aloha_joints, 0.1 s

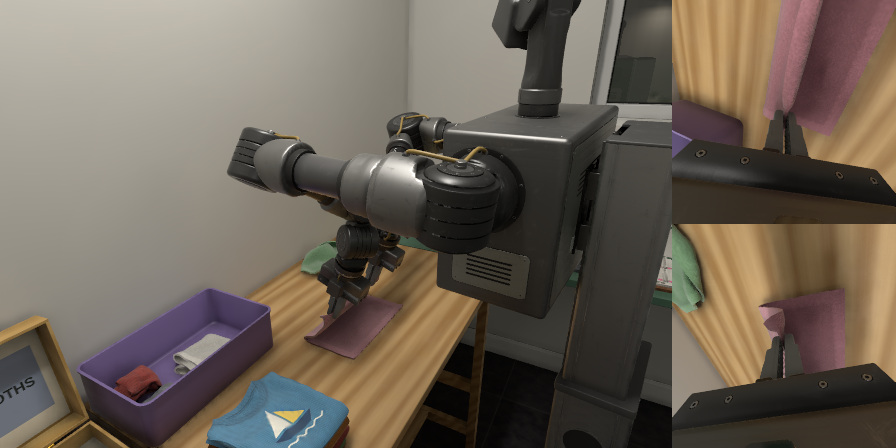R joints 88 6 -111 119 -79 -31 109, 437 -65 85, 33 3 -94, -94 -8 -33, 5. L joints 95 4 -123 126 -71 -31 -54, 420 109 84, 33 3 -94, -94 -8 -33, 5. Torso joints 753. Base. Camera -161 784 662, 59 -71 -37, -78 -63 -4
[1.663, 0.065, -2.153, 2.200, -1.242, -0.533, -0.938, 0.04, 1.533, 0.099, -1.940, 2.082, -1.370, -0.534, 1.911, 0.04, 0.753, 0.000, 0.000, 0.000]

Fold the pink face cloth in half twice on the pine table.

[1.643, -0.013, -2.217, 2.234, -1.265, -0.606, -0.805, 0.05, 1.506, 0.053, -1.990, 2.125, -1.410, -0.618, 2.028, 0.05, 0.751, 0.000, 0.000, 0.000]
